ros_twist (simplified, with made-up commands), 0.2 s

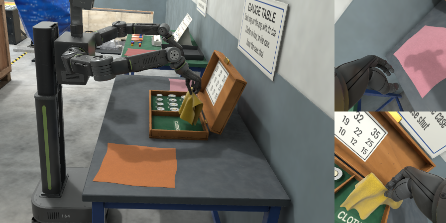R 633 -389 183, 8 0 -100, 100 -1 8, 0, tips 10 30 105, 19 40 105, 6 44 106, -9 36 47, -18 35 43. L 625 383 143, 0 0 -100, -100 5 0, 28, tips 13 -19 104, 20 -60 105, 5 -60 105, -8 -34 56, -18 -33 50. Base. Camera 396 -1859 703, 8 92 -39, 100 -6 7

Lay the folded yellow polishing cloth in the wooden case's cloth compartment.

right_twist: {linear: {x: 0.036, y: 0.003, z: -0.079}, angular: {x: -0.03, y: -0.02, z: 0.00}}
right_gripper: {position: 0.000}
right_thumb: {thumb_x: 0.000, thumb_y: 0.000, thumb_z: 0.000}
right_index: {index_x: 0.000, index_y: 0.000, index_z: 0.000}
right_middle: {middle_x: 0.000, middle_y: 0.000, middle_z: 0.000}
right_ring: {ring_x: 0.000, ring_y: 0.000, ring_z: 0.000}
right_little: {little_x: 0.000, little_y: 0.000, little_z: 0.000}
left_twist: {linear: {x: 0.000, y: 0.000, z: 0.000}, angular: {x: 0.00, y: 0.00, z: 0.00}}
left_gripper: {position: 0.028}
left_thumb: {thumb_x: 0.000, thumb_y: 0.000, thumb_z: 0.000}
left_index: {index_x: 0.000, index_y: 0.000, index_z: 0.000}
left_middle: {middle_x: 0.000, middle_y: 0.000, middle_z: 0.000}
left_ring: {ring_x: 0.000, ring_y: 0.000, ring_z: 0.000}
left_little: {little_x: 0.000, little_y: 0.000, little_z: 0.000}
cmd_vel: {linear: {x: 0.000, y: 0.000}, angular: {z: 0.00}}
